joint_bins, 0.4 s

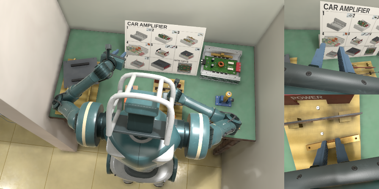R joints 28 38 -66 121 -153 89 64, 345 -122 26, 25 2 -97, 9 -100 1, 19. L joints 29 39 -26 139 -152 88 36, 462 163 293, 78 -22 -58, -27 -96 1, 30. Torso joints 467. Base. Camera -213 -45 1539, 35 6 -93, 12 -99 -2

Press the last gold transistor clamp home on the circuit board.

131 129 131 135 133 136 129 0 128 128 128 128 128 128 128 69 128 128 128 128
